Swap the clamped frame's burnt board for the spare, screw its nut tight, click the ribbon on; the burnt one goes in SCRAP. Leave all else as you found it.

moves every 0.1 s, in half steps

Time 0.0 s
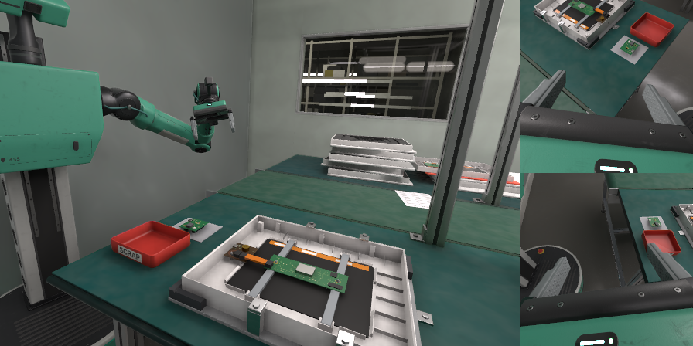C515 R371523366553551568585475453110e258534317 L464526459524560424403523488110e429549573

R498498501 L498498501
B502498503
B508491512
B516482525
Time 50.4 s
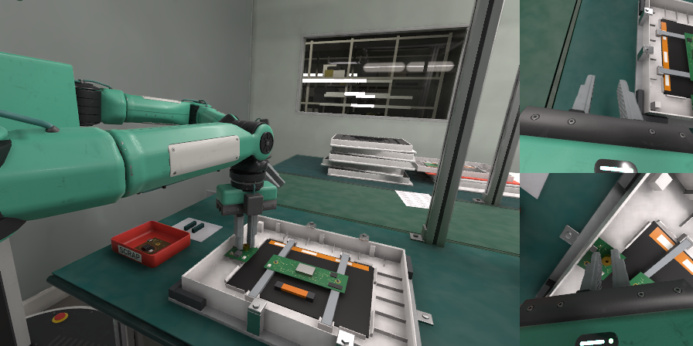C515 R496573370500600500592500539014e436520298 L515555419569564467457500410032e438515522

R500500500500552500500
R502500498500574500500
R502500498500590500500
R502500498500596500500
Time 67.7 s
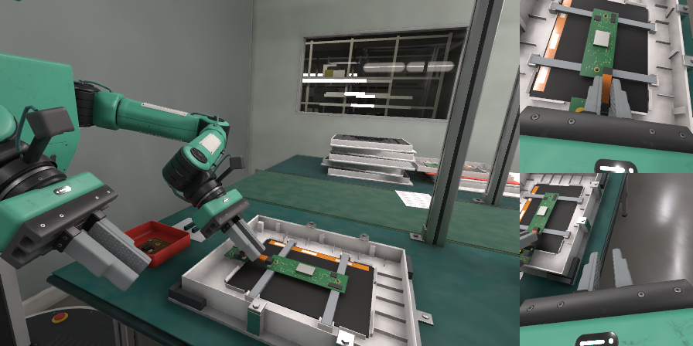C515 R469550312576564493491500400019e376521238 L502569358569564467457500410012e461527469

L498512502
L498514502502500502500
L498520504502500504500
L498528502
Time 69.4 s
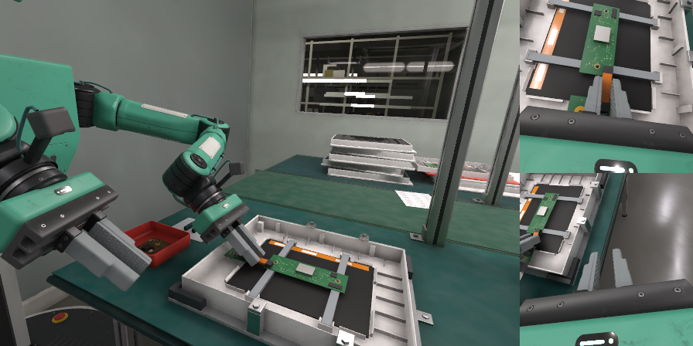C515 R469550312576564493491500400019e376521238 L502572358570564467457500410013e461528469

hold
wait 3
L498500502
hold
hold
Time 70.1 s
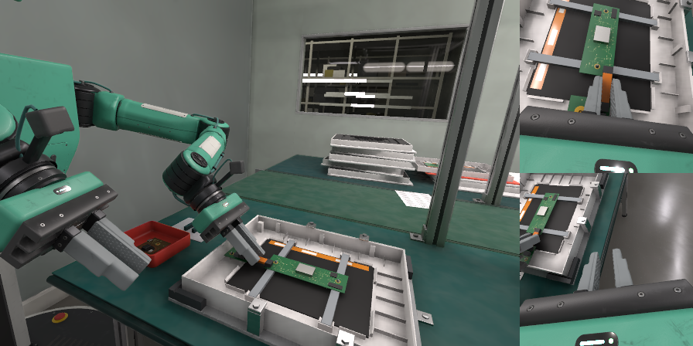C515 R469550312576564493491500400019e376521238 L502572358569564467457500410012e461528469

hold
L498486502
L498476502
L498480502
L500490502
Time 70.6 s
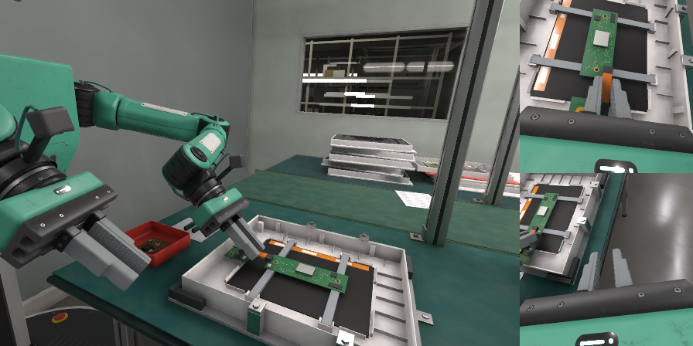C515 R469550312576564493491500400019e376521238 L501569358569564467457500410012e461526469

hold
hold
L500504502
L500510502
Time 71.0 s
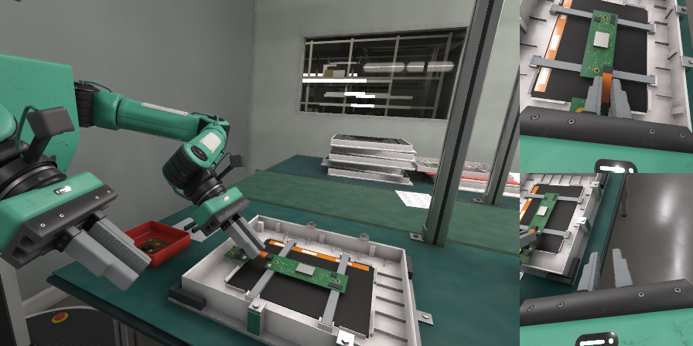C515 R469550312576564493491500400019e376521238 L502569358569564467457500410012e461527469

L498514500
L498512500
L498510502
L498510502
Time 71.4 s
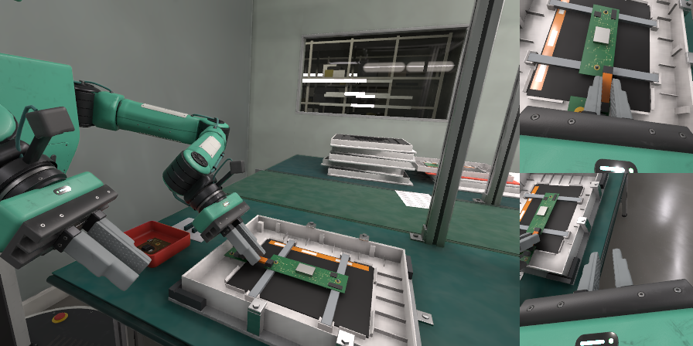C515 R469550312576564493491500400019e376521238 L502571358569564467457500410012e461528469

L498514502500500502500
L498520502
R500500502 L498530502502500504500
L498540502504500506500e498510492
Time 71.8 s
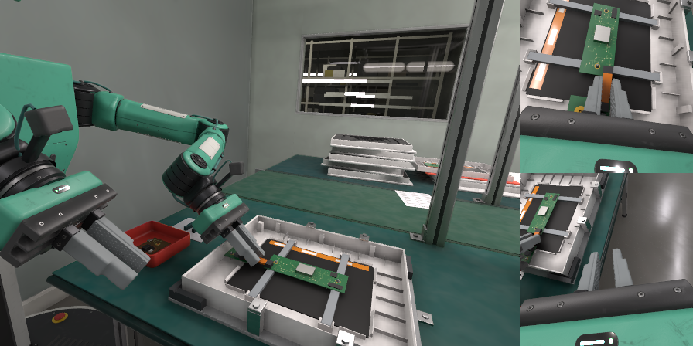C515 R468549312576564493491500400019e376521238 L502572358570564467457500410012e461529469

L498548502504500508500
L498554502
L498554502506500510500
hold
